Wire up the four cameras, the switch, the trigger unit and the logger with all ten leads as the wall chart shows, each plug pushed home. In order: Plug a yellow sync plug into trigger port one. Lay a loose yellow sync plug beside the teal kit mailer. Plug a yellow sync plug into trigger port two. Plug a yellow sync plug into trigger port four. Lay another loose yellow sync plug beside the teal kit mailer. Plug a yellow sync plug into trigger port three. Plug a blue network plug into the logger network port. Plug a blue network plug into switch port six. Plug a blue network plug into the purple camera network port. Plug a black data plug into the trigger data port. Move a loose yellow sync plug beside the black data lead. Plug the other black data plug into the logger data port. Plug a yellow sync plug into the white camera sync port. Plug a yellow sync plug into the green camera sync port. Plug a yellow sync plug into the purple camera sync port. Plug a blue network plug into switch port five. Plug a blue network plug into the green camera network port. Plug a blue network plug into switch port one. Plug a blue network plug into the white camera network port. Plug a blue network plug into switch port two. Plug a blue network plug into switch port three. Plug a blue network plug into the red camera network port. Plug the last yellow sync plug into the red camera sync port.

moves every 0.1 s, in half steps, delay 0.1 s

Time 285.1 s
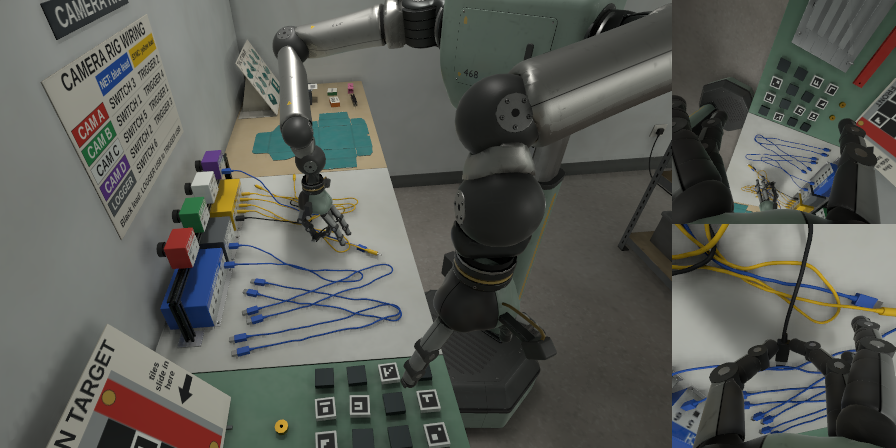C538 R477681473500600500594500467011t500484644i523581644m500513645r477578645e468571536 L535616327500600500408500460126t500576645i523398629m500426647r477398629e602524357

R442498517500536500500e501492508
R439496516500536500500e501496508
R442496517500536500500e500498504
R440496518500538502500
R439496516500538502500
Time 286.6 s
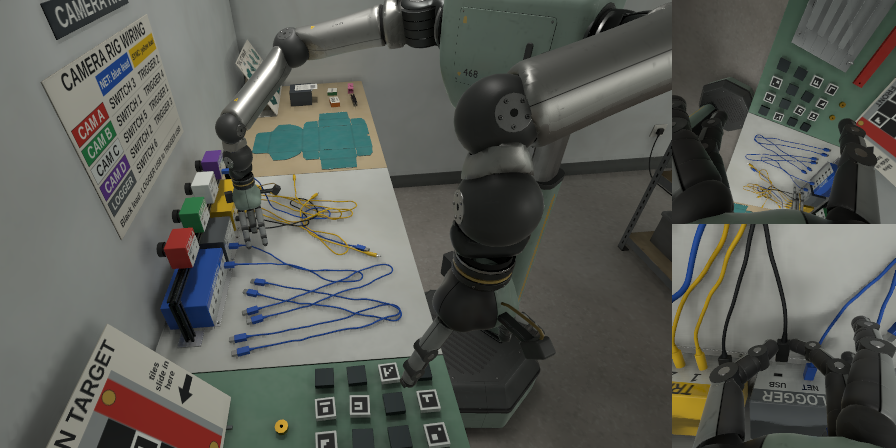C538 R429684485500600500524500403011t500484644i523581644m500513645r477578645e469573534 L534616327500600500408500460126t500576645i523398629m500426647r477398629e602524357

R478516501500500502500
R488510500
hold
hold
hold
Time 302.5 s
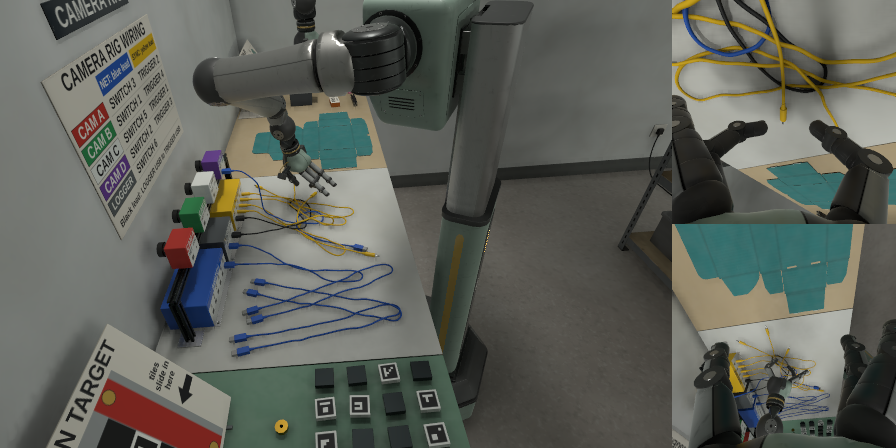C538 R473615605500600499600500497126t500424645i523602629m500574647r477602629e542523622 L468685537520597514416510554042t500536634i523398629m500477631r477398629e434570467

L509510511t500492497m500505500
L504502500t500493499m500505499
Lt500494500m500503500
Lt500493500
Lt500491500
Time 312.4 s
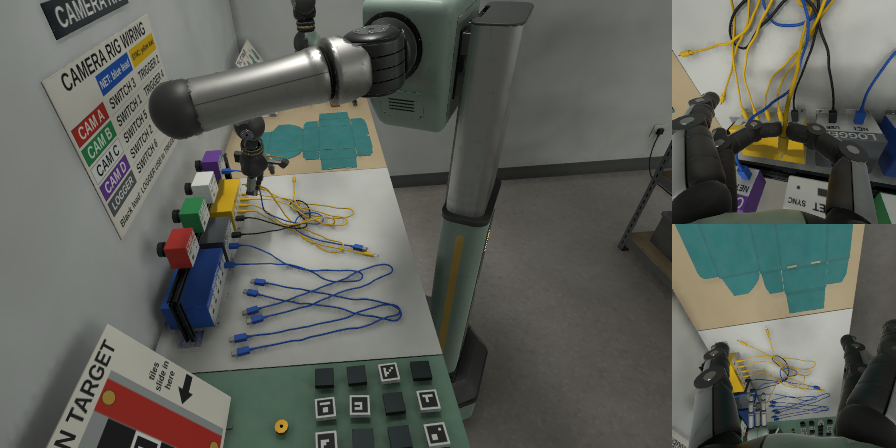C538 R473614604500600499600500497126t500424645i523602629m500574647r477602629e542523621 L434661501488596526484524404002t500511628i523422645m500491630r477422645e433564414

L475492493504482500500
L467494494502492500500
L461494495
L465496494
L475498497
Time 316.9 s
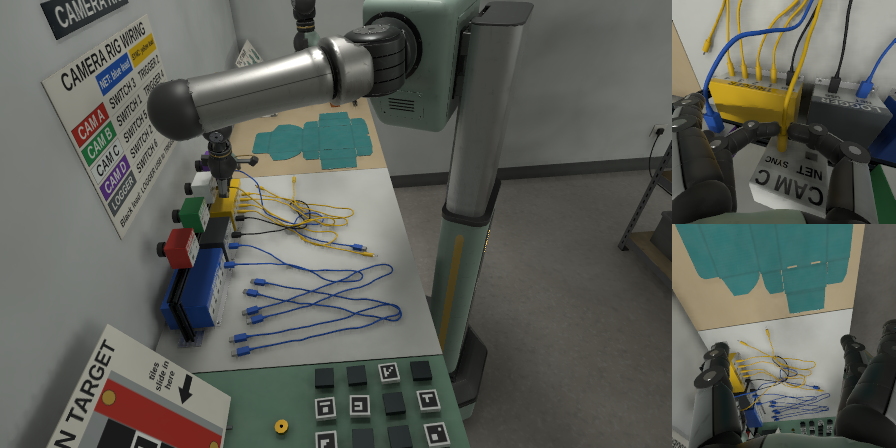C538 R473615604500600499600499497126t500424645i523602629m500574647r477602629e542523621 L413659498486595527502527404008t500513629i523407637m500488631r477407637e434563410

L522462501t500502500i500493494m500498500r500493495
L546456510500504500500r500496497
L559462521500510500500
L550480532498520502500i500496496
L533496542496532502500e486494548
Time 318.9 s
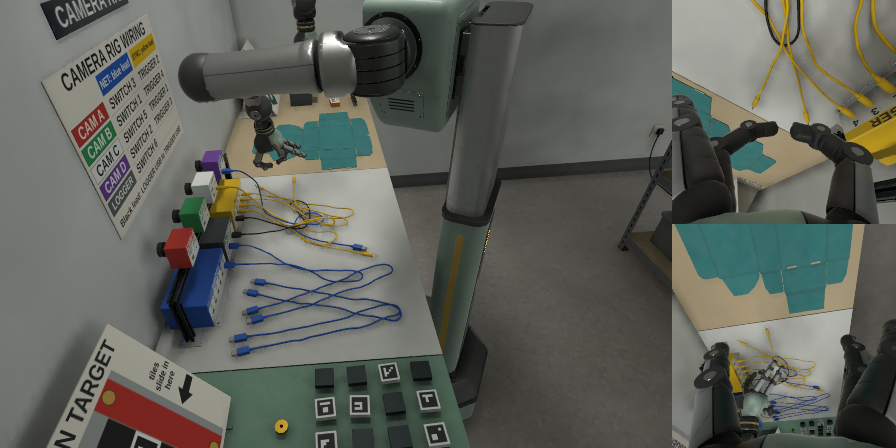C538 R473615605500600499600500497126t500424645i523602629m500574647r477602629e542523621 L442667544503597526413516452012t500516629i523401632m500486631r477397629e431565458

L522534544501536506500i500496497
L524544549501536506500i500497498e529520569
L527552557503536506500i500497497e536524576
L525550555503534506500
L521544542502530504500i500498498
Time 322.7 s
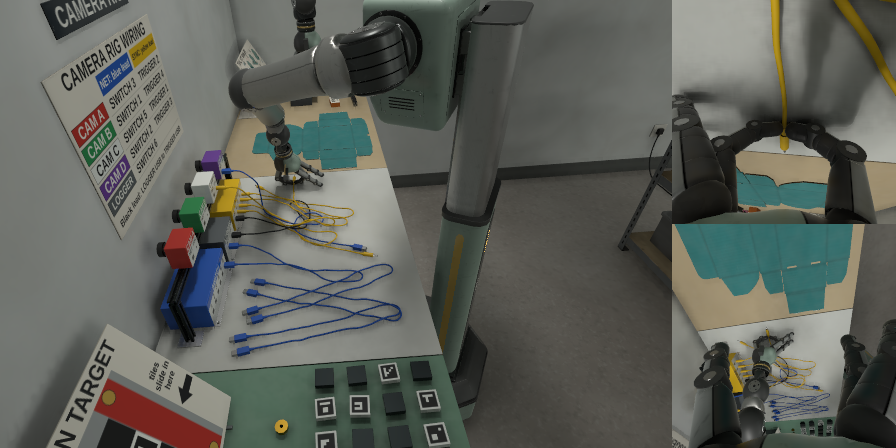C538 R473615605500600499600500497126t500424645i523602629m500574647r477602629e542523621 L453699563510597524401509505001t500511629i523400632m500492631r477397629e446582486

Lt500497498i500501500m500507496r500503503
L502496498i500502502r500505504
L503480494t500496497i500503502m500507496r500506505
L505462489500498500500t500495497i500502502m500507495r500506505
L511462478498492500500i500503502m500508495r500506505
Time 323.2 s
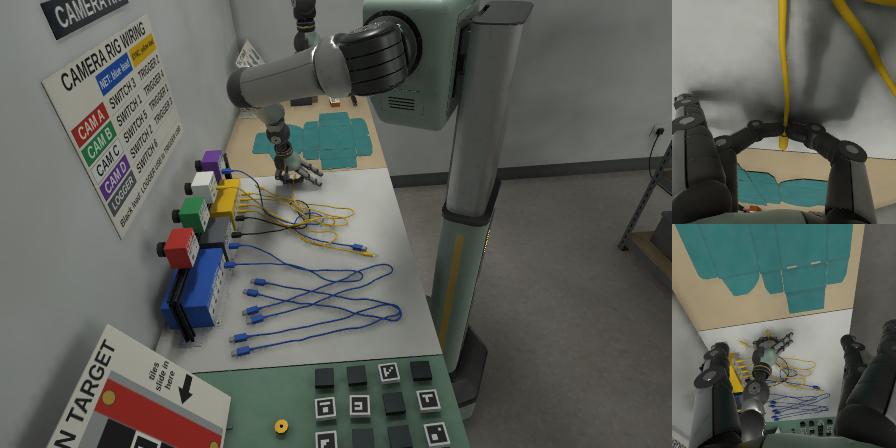C538 R473615605500600499600500497126t500424645i523602629m500574647r477602629e542523621 L454696563510597524401509505000t500511629i523405636m500493631r477403634e446581485

L520472463494484501500i500503502m500509495r500506505
L531474444492474499500i500503502e479484474
L539474427490466499500i500505503r500503502
L542472418488464500500
L542470418488464500500t500494497i500505503r500503502
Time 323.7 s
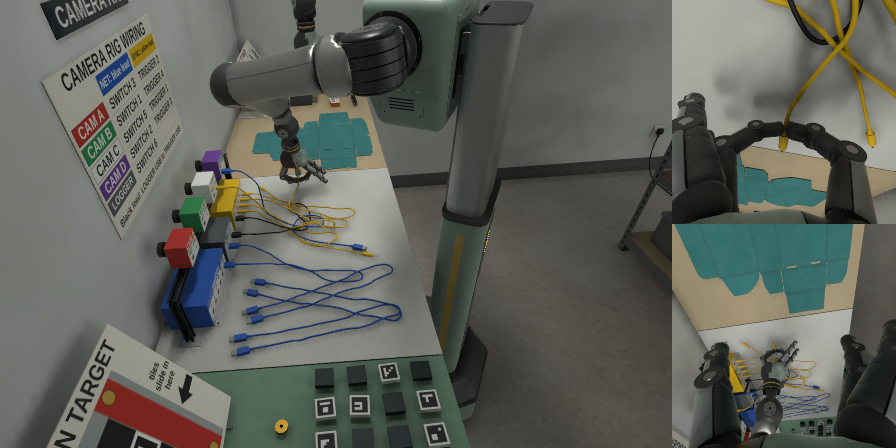C538 R473615605500600499600500497126t500424645i523602629m500574647r477602629e542523621 L461688549505598519402508482000t500511629i523411640m500493631r477410639e439576477

L544472418486464500500i500505503r500503502
L544472420486466500500e489492479
L544472420488464500500e489490479
L542472420488464500500
L536472421488464500500i500502501
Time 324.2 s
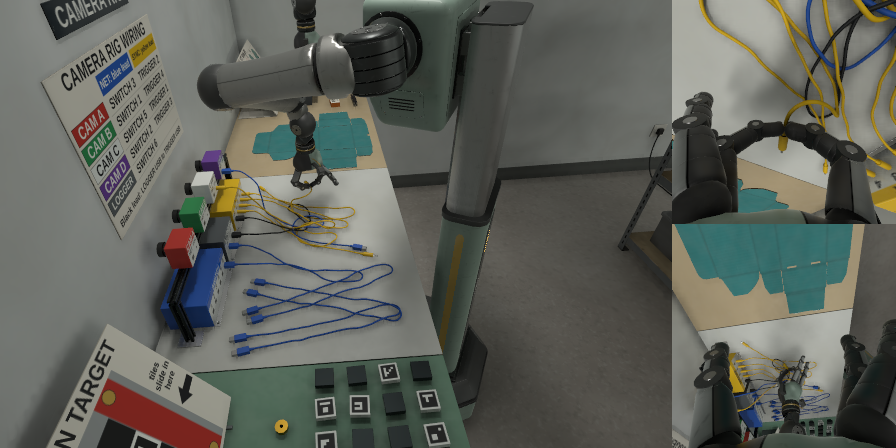C538 R473615605500600499600500497126t500424645i523602629m500574647r477602629e542523621 L472680527500600508413504450000t500510629i523416643m500493631r477413641e435574468

L524472420488464500500
L502474423496464500500
L480474424504464501500
L457476427508464503500e477478398
L441476429513466504500e483472381
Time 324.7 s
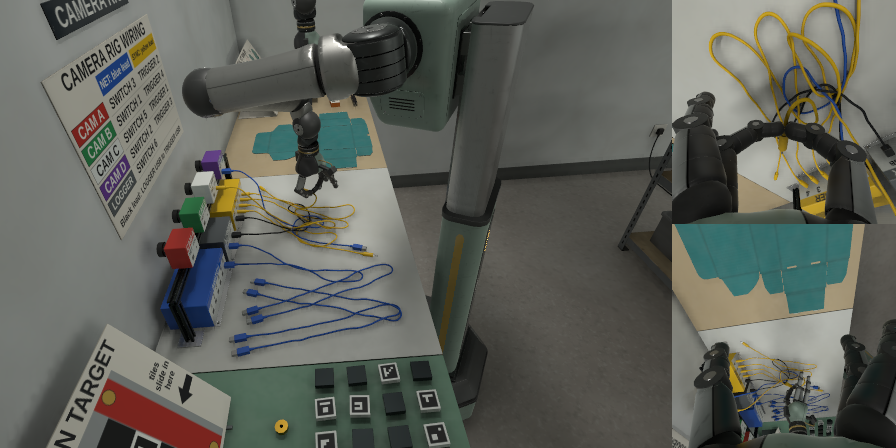C538 R473615605500600499600500497126t500424645i523602629m500574647r477602629e542523621 L473673507498600505435502424000t500510629i523418644m500493631r477413641e431572455

L433476430515466504500
L431476430515466504500
L433476434515466506500i500501500
L431476434515466506500
L431476432515466506500i500502501
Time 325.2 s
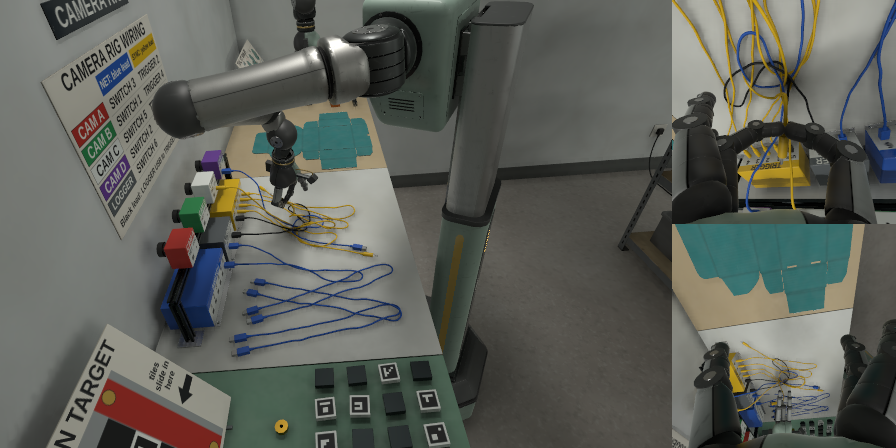C538 R473614604500600499600500497126t500424645i523602629m500574647r477602629e542523621 L454667489489598516462511408000t500510629i523419644m500493631r477413641e431566420

L431476432515466506500i500503501
L433476434515466506500e559484388
L436476435515468506500e562482402
L447480446513472504500i500501500
L459486463510476503500
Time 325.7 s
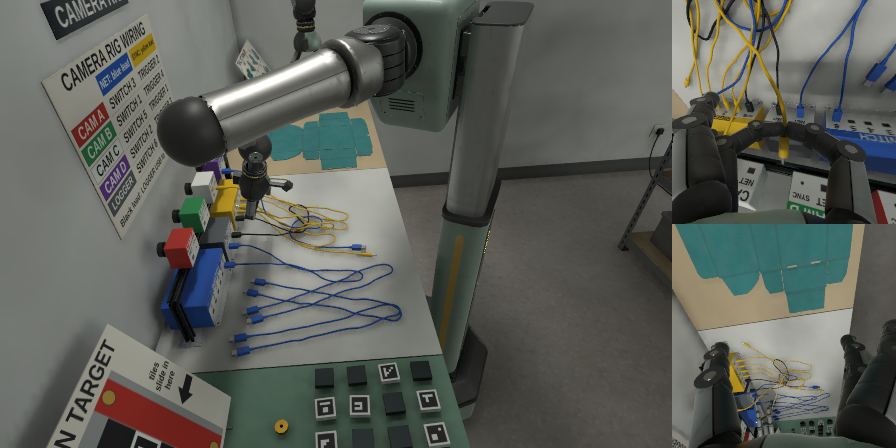C538 R473614604500600499600500497126t500424645i523602629m500574647r477602629e542523621 L435660471478594525492523403000t500510629i523422645m500493631r477413641e446562387

L459490477506486503500
L458494483
L461496491
L469496496
L484496500
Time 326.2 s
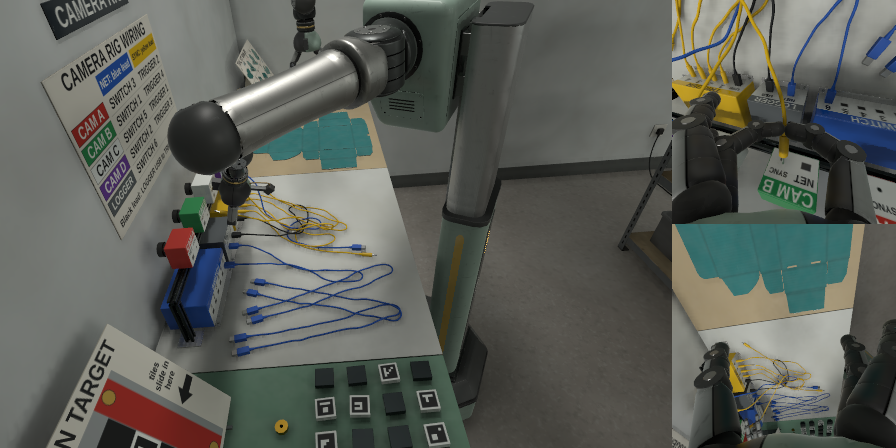C538 R473614604501600499600499497126t500424645i523602629m500574647r477602629e542523621 L424659466475593526500527404000t500510629i523423645m500493631r477413641e453561379

hold
L502498500
hold
hold
Lm500509494
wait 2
L504498501
hold
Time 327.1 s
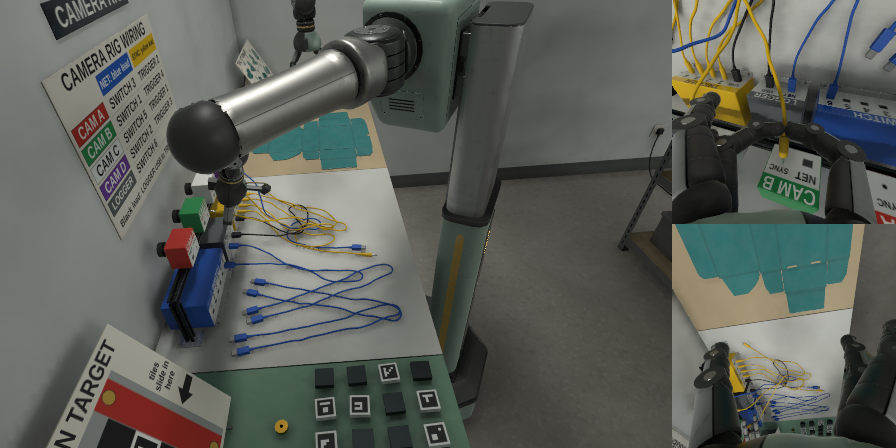C538 R473614604500600500600499497126t500424645i523602629m500574647r477602629e542523621 L423659466474593526499527404000t500510629i523423645m500493631r477413641e453561379

hold
hold
L502500500500502496500
L504500500501502492500
L504500500501502490500
L504500500501504490500
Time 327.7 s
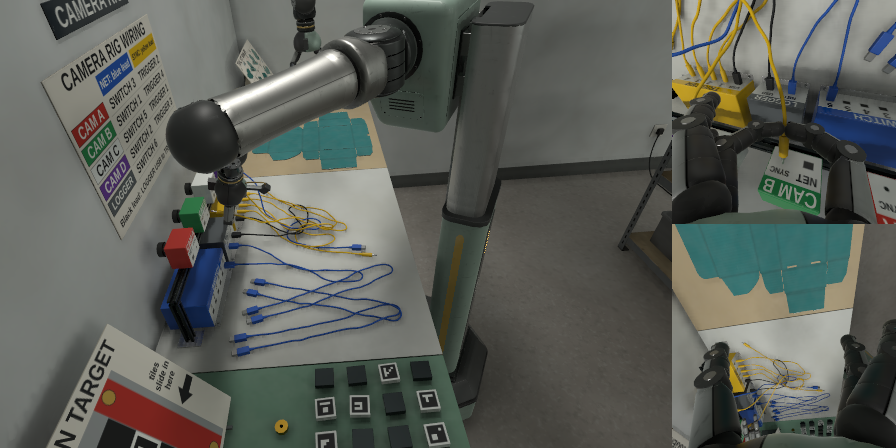C538 R473614604500600500600499497126t500424645i523602629m500574647r477602629e542523621 L423659467477594526499527404000t500510629i523423645m500493631r477413641e452561380

L502500502501504490500
L502500500499504490500
L504500500499504490500
L504500501501502490500
L502500500501502490500
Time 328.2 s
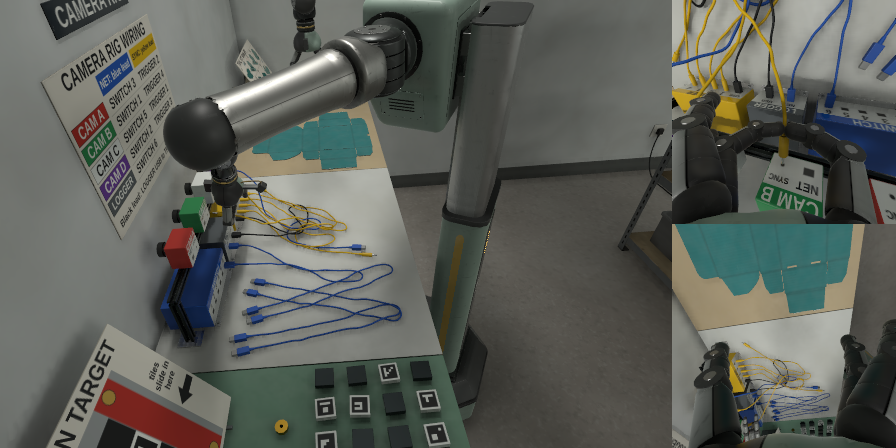C538 R473614604500600500600499497126t500424645i523602629m500574647r477602629e542523621 L424660467488596527499527404000t500510629i523423645m500493631r477413641e451560381

L504500500501504490500t500496497i500499500m500507496
L504500500501504490500t500496498i500495498r500497498
L504500500499504490500i500493497r500496497
L504500501499504490500i500494497
L502500502499502490500i500496498m500506496
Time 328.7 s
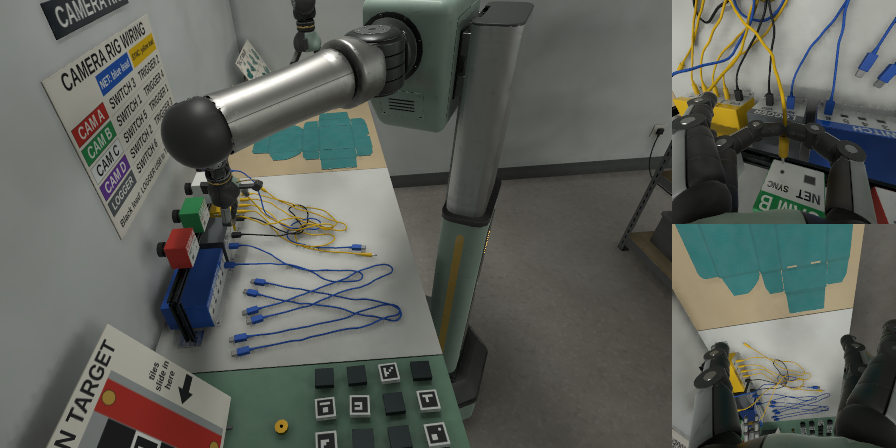C538 R473614604500600500600500497126t500424645i523602629m500574647r477602629e542523621 L424660466497596528499528404000t500510629i523420644m500493631r477412640e449560383

L502500500r500501500
Lt500497498m500505497r500502501
Li500498499r500503501
hold
Li500498499
hold
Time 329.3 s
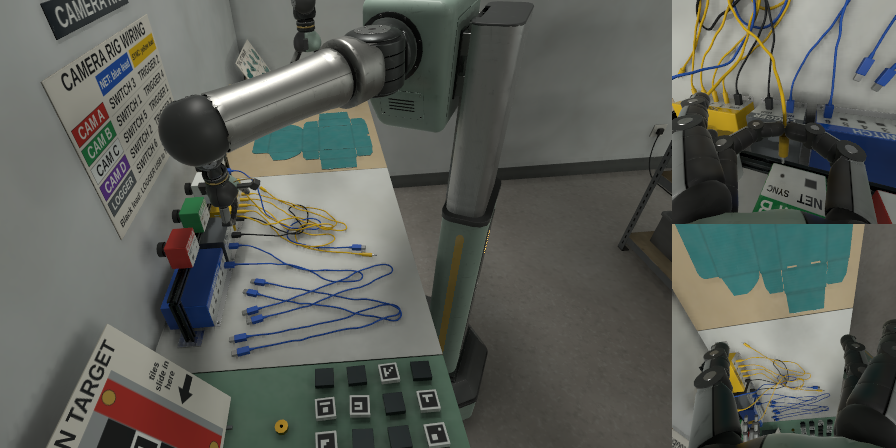C538 R473614604500600500600500497126t500424645i523602629m500574647r477602629e542523621 L425660467502596527499527404000t500510629i523413641m500493631r477413640e448560384

hold
L500498500
L496496499502502500500
L492496497
L490496497500502502500
L492496497
L492494499
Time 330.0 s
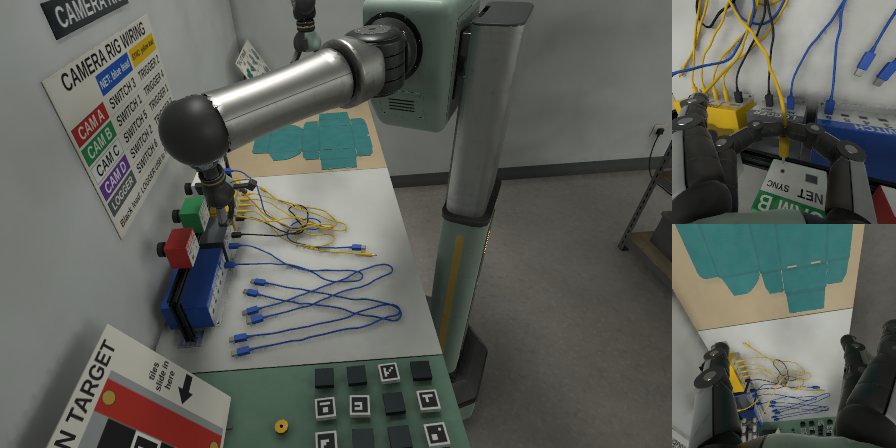C538 R473614604500600500600499497126t500424645i523602629m500574647r477602629e542523621 L422660466502596528497528404000t500510629i523413640m500493631r477413640e448560384

L490496499
L492496499
L494496499
L494494499
L496490499
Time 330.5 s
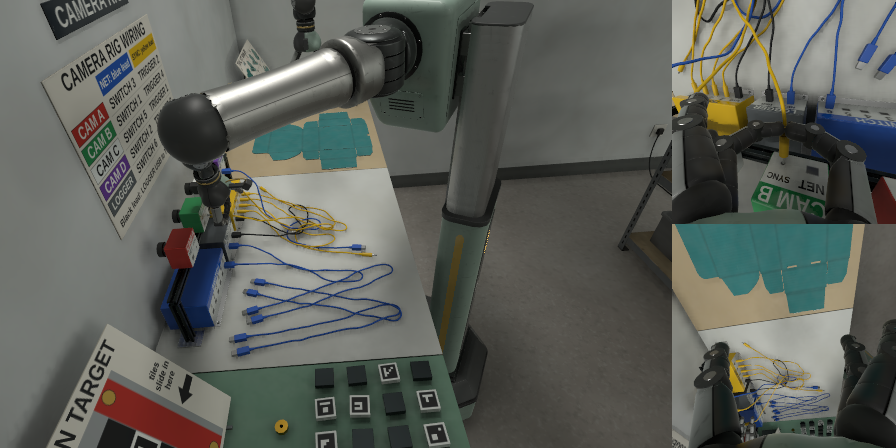C538 R473614604500600500600499497126t500424645i523602629m500574647r477602629e542523621 L420659466502596528497528404000t500510629i523413640m500493631r477413640e448560385

L496490499i500499499r500499500
L492492499i500501500m500506497r500500501e491494509
L490496501t500496497i500503501m500507496r500503502e493490509
L492496501t500495497i500505503m500508495r500506503e493496507
Li500506503m500509495r500505503
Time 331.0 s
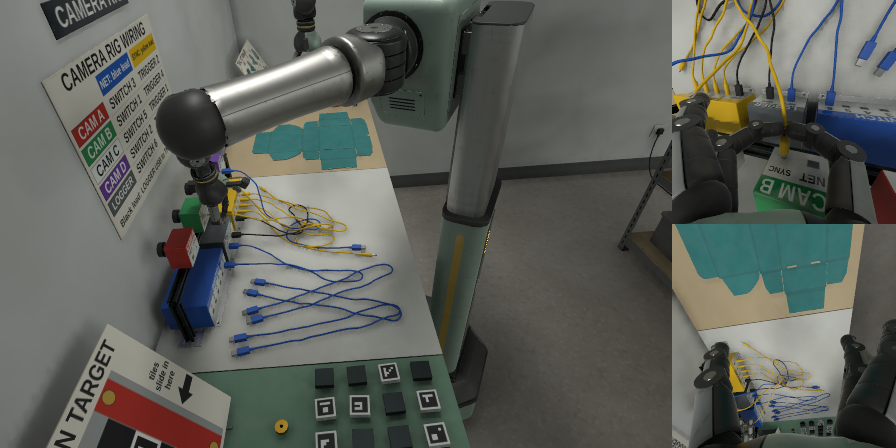C538 R473614604500600500600500497126t500424645i523602629m500574647r477602629e542523621 L419658466503596527497527404000t500510630i523415641m500493631r477414641e447558385

Lt500494496i500506503m500510494r500506503
hold
hold
L490496499i500502501r500502501
L486496500
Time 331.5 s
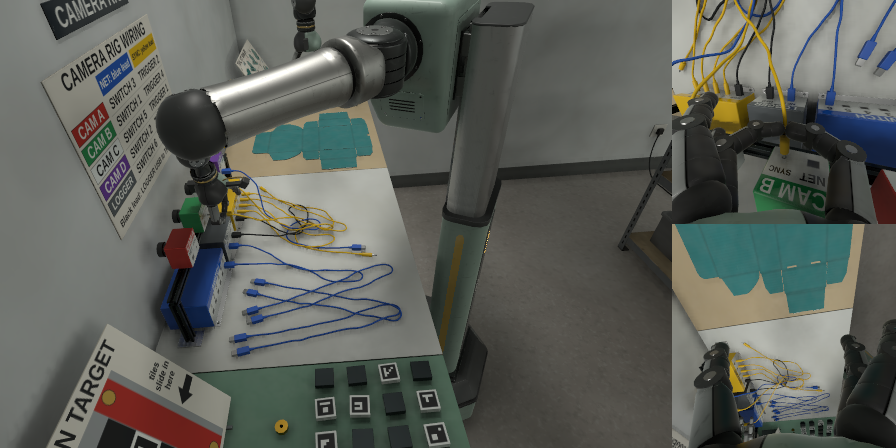C538 R473614604500600500600500497126t500424645i523602629m500574647r477602629e542523621 L419658466503596527497527404000t500510630i523421644m500493631r477421644e447559385

L486496500
L484496500
L482496500
L478494499
L474494499
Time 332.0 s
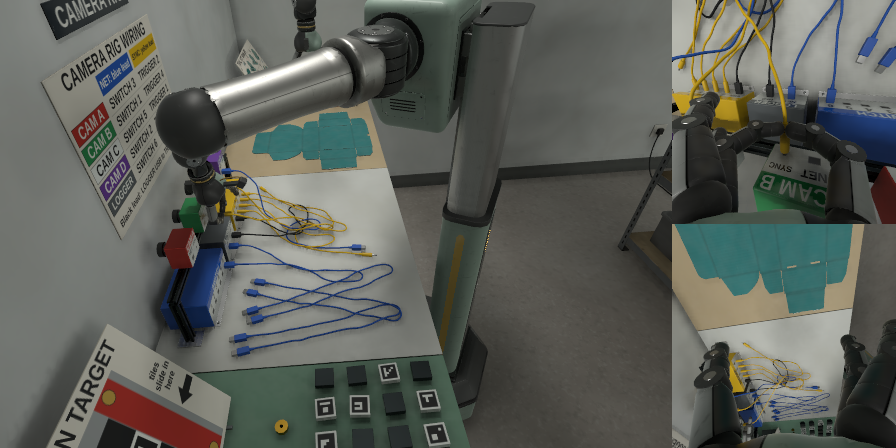C538 R474614604500600499600500497126t500424645i523602629m500574647r477602629e542523621 L417658466503596527497527404000t500511630i523422645m500493631r477422645e447559386

L472494501
hold
hold
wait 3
L474492501
L474490501
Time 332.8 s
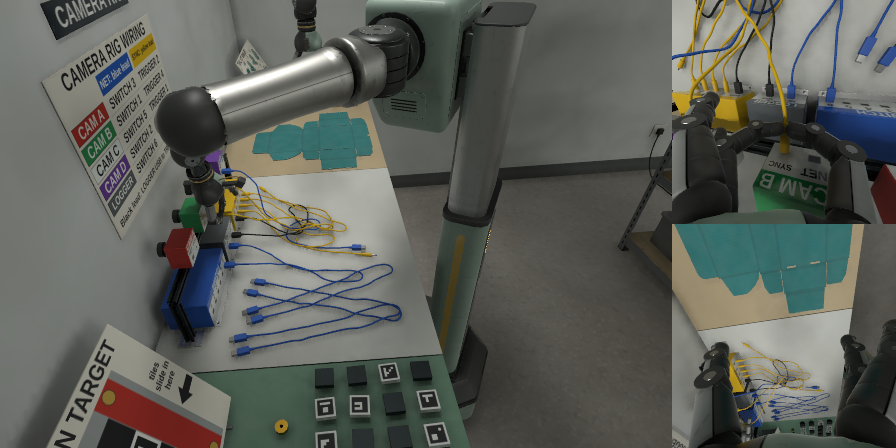C538 R474614604500600499600500497126t500424645i523602629m500574647r477602629e542523621 L417658466504596527497527404000t500511630i523422645m500493631r477422645e446559387

hold
hold
hold
hold
hold
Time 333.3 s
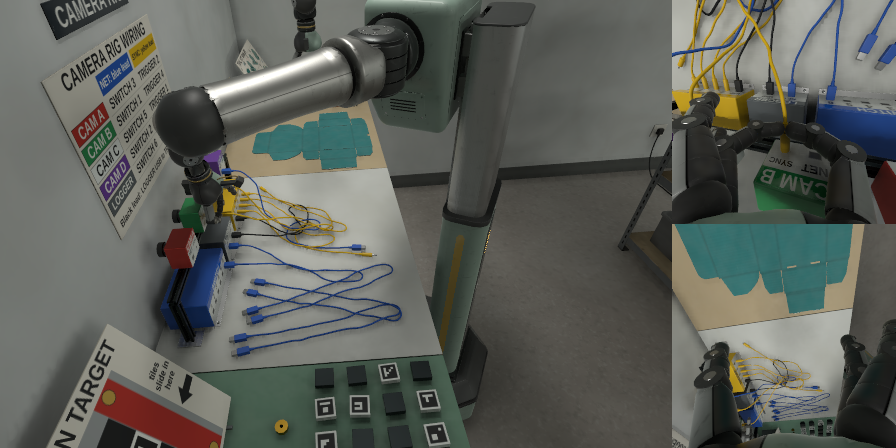C538 R474614604500600499600500497126t500424645i523602629m500574647r477602629e542523621 L416658466504596527497527404000t500511630i523422645m500493631r477422645e446558387

L488496500
L494498499
L496498499t500496497i500494497m500506496r500494497
L498498498t500502498i500484491m500498498r500486492
Lt500505499i500482489m500493499r500482489
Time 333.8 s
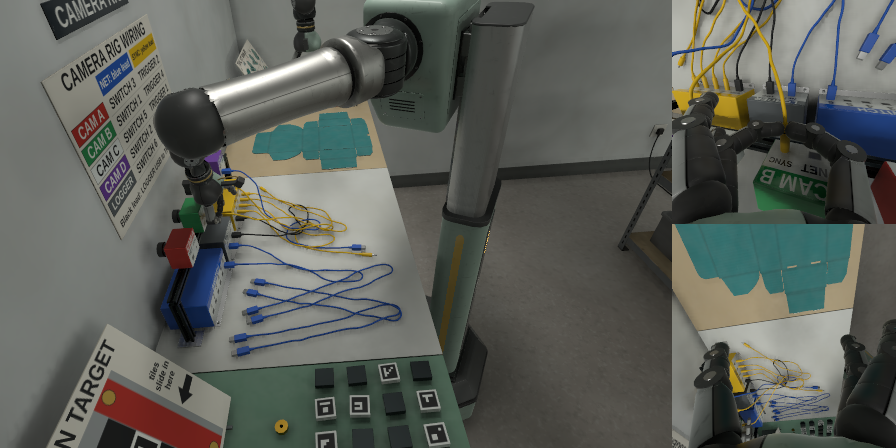C538 R473615604501600499600499497126t500424645i523602629m500574647r477602629e542523621 L416658466503596527497527404000t500511630i523419643m500493631r477419644e447558386

L500494498t500500499i500483489m500498500r500484489
L506480499t500503500i500489492m500496501r500488491
L518464502t500504500i500493495m500497500
L540456513500502500500m500497500
L554458528500506502500t500502500
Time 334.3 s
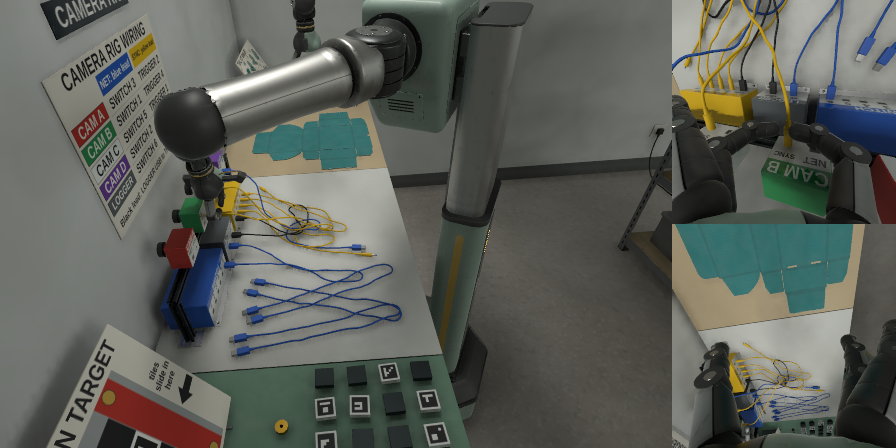C538 R473614604501600500600499497126t500424645i523602629m500574647r477602629e542523621 L418653466502596528497528404010t500515629i523398630m500487630r477398630e448558385

L541472555499518506500r500499499
L522490580497528508500i500498498e450486569
L510500597497534508500
L505502602497534510500
L509500604498534512500
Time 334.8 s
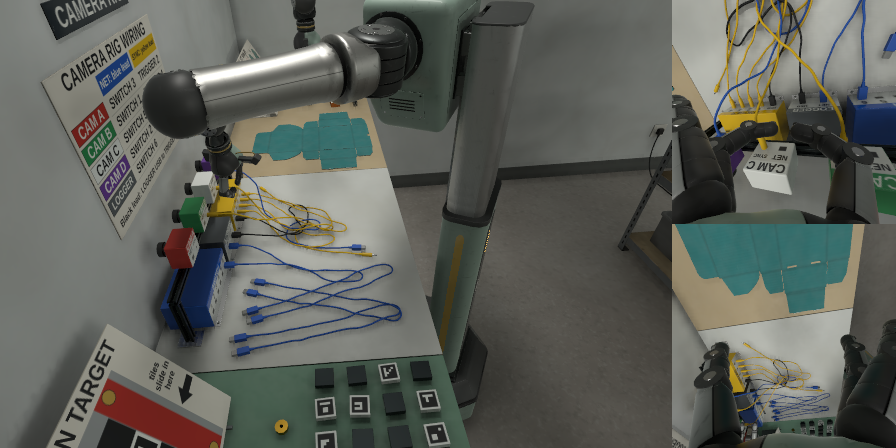C538 R473614604500600500600500497126t500424645i523602629m500574647r477602629e542523621 L425649483502597526478526406012t500516629i523399631m500486630r477397629e440555396

L511498601498534512500
L511498601498534512500
L509500604499534510500e473490610
L506500600499534510500
L506504594498534512500
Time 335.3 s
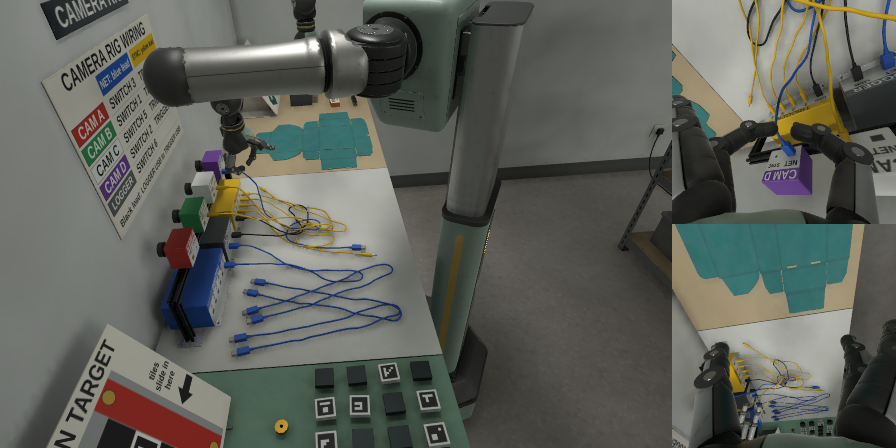C538 R473614604500600500600500497126t500424645i523602629m500574647r477602629e542523621 L427649514500597523444519420012t500516629i523399631m500486630r477397629e430553425

L507518588500530512500
L506534580501526510500
L505554570501524508500
L504572564503522508500
L505582556503520508500e514548565
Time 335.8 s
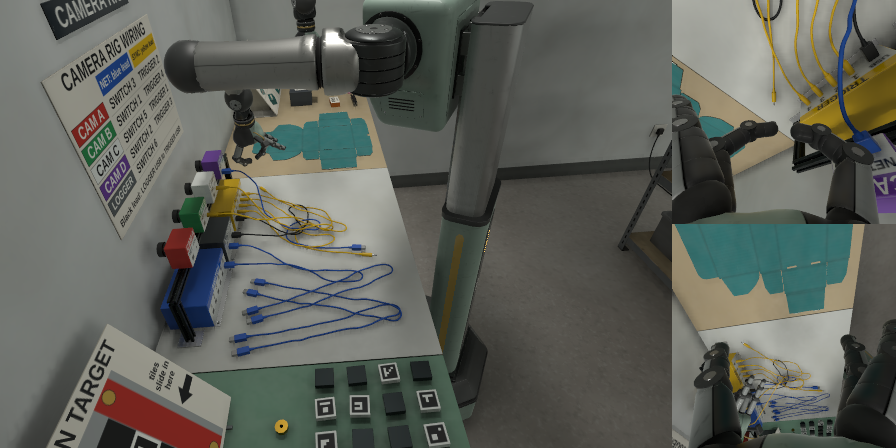C538 R473614604500600499600500497126t500424645i523602629m500574647r477602629e542523621 L428659536498597523423513437012t500516629i523399631m500486630r477397629e429557450

L504584548503520508500e518548562
L503580544503518506500e519548558
L502572536503514506500e520546548
L501552526502510504500
L500532518502506504500
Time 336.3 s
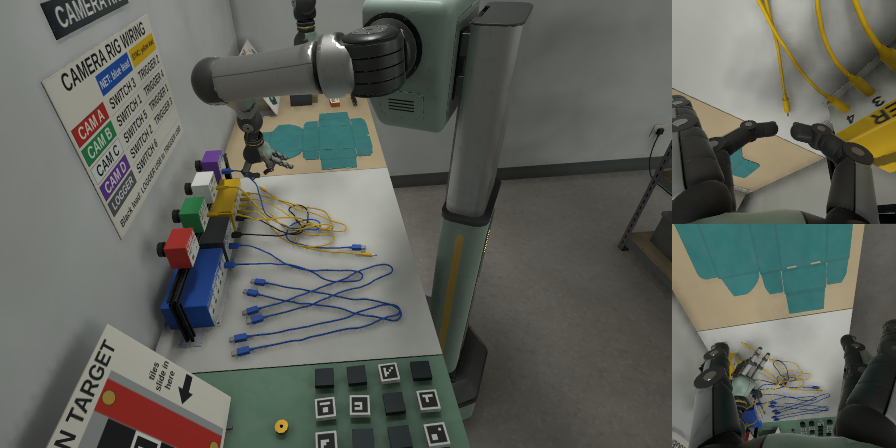C538 R473614605500600499600500497126t500424645i523602629m500574647r477602629e543523621 L429680549497597525413510451012t500516629i523399631m500486630r477397629e434570466

L501518506502504502500
hold
hold
hold
hold
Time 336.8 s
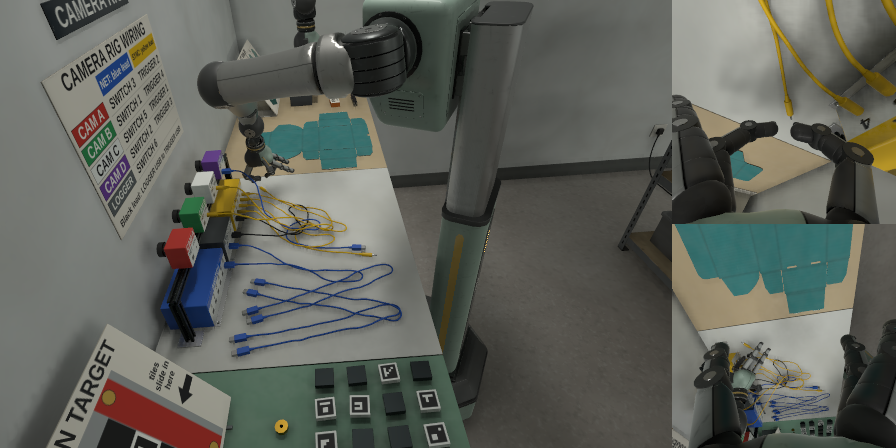C538 R473615605500600499600500497126t500424645i523602629m500574647r477602629e543523621 L429684551497597526412509453012t500516629i523399631m500486630r477397629e435573469

hold
hold
hold
L501498496
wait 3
L502518498
L502538498
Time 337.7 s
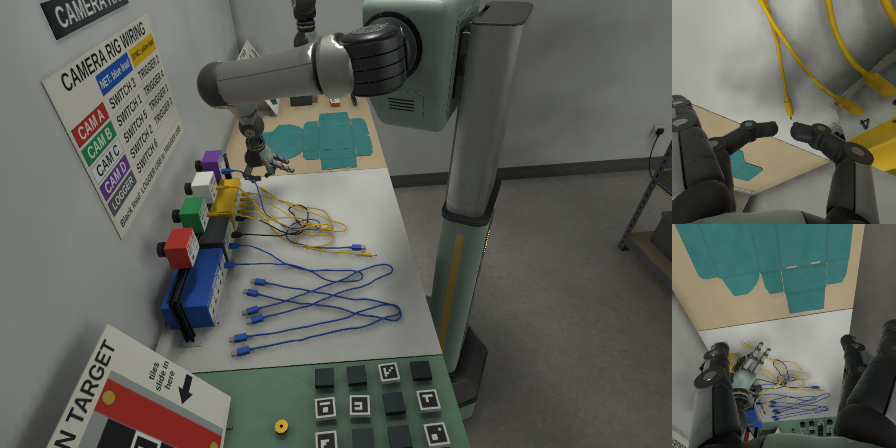C538 R473615605500600499600500497126t500424645i523602629m500574647r477602629e543523621 L429684551496596526412509453012t500516629i523399631m500486630r477397629e435573469

L504544498
L502540498
L502532498
L502526498
L502520498
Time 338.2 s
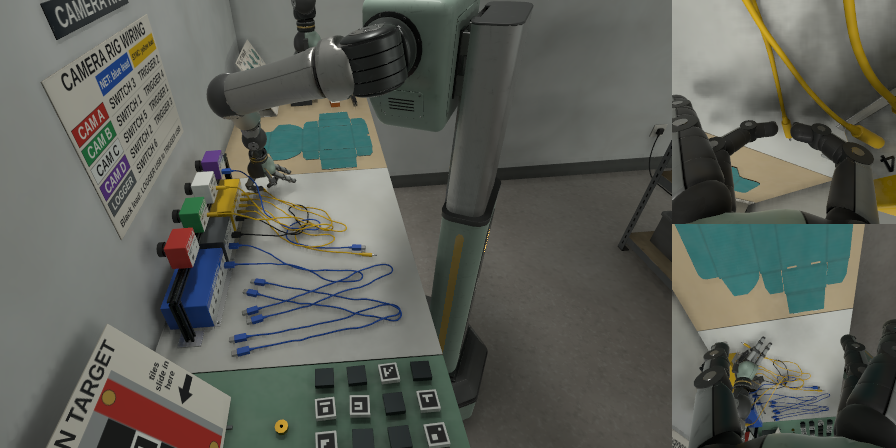C538 R473615605500600499600500497126t500424645i523602629m500574647r477602629e542523621 L429695551497597526412509453012t500516629i523399631m500486630r477397629e438580471

L502518498
L502510498
hold
hold
Lt500499500
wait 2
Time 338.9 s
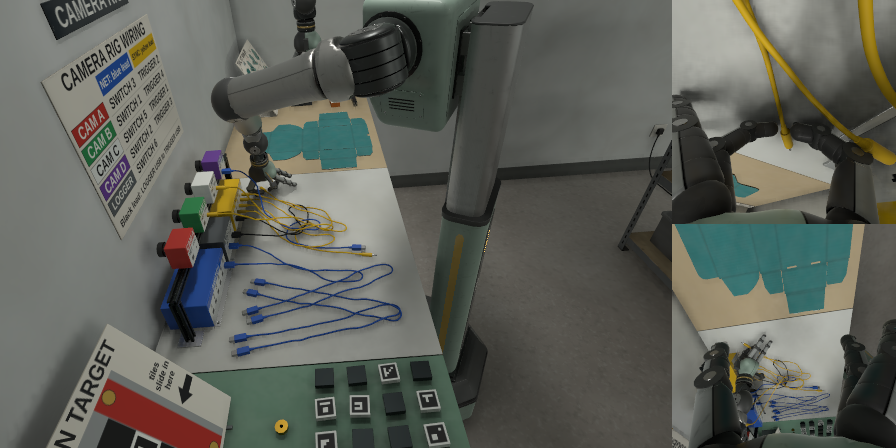C538 R473615605500600499600500497126t500424645i523602629m500574647r477602629e542523621 L429698551496597526412509453012t500516629i523399631m500486630r477397629e439583472

L503498494
L507496491t500498500i500498498m500502500
Lt500495500m500505500
hold
Lt500496500i500498498m500505500
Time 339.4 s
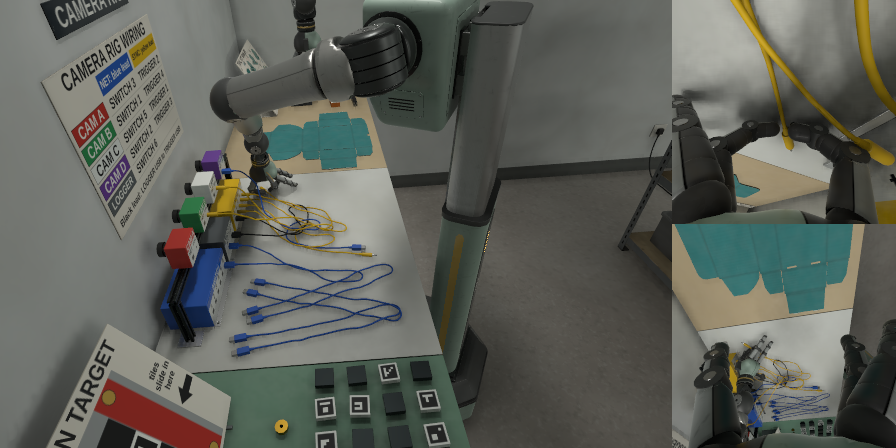C538 R473615605500600499600500497126t500424645i523602629m500574647r477602629e542523621 L430698551496597526412509454008t500514629i523399631m500488631r477397629e439583472

Lt500496500m500505500
Lm500505500
L502494498t500501500m500501499
L502478498t500498498i500498498m500505497r500502501
L504460498t500496497i500501501m500508495r500506505e490472497
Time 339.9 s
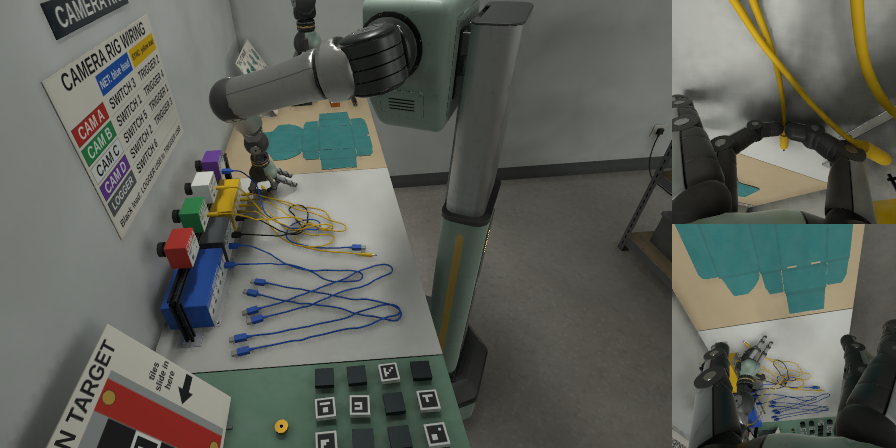C538 R473615605500600499600500497126t500424645i523602629m500574647r477602629e542523621 L430698550496597526412509453000t500510629i523400631m500492632r477397629e439582471

L510444499t500494497i500505504m500509495r500506505
L518432498t500496497i500507505m500507496r500506505
L522416495t500497498m500505497r500506505
L523408489500498500500i500504503r500507505
L516422484498488500500i500504503r500506504
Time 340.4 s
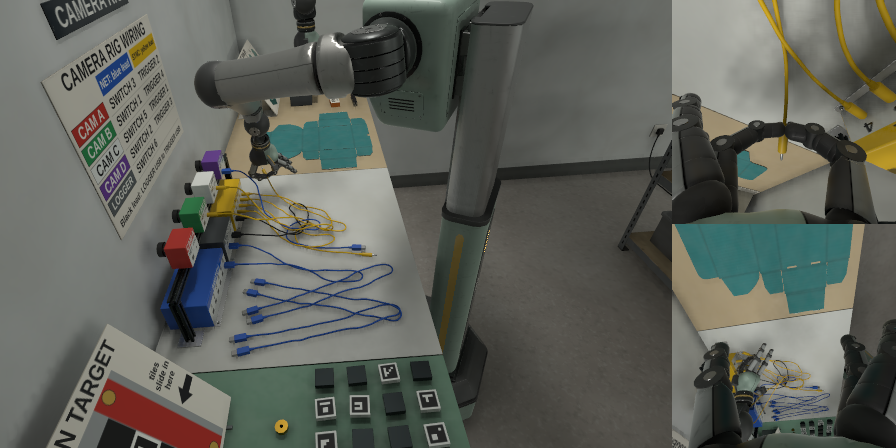C538 R473615605500600499600500497126t500424645i523602629m500574647r477602629e543523621 L434679550496596526412509453000t500509628i523407637m500495630r477406636e434572467

L505448479496476500500t500497499i500504503m500504498e493468493
L500466480494468503500i500503502r500505503
L496476482492464503500t500497498i500502501m500505497r500506504
L496480482492462503500t500496498i500502501m500506497r500507504
L494482481494462503500i500503502m500507496
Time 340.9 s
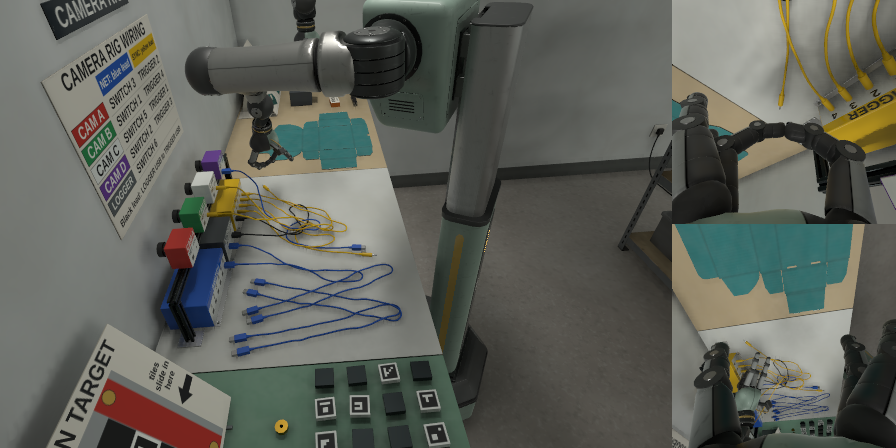C538 R473614605500600499600500497126t500424645i523602629m500574647r477602629e543523621 L434668545488597520427505432000t500509628i523412640m500495629r477414642e432564465

L493484479494464503500t500497499i500506503m500504498r500505502
L491484477494464503500t500499500i500503501m500501500r500502501
L491484475494464503500t500500499i500499499r500497498
L491484475494464503500i500496497r500493496
L491484477492464503500i500495497m500502499r500493496e507482521
